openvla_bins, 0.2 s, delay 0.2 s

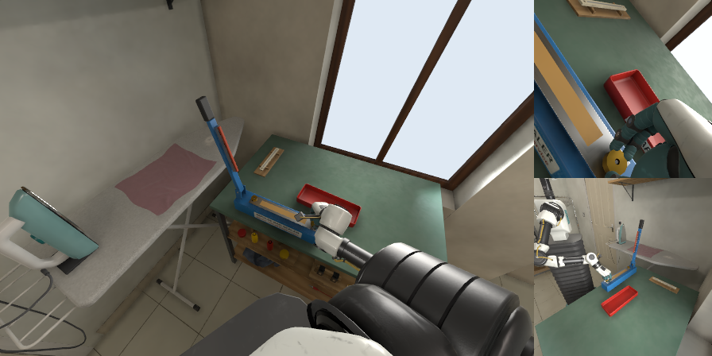R 190 176 793, 0 69 72, 4 -72 69, 19, tips 16 27 124, 24 62 126, 6 60 125, -10 41 57, -21 41 52. Base. Head -33 46. Camera 792, 0 -69 -72

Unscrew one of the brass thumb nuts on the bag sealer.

128 128 128 128 91 89 10 128 128 128 128 128 128 128 128 128 127 129 128 128 128 128 128 128 128 128 128
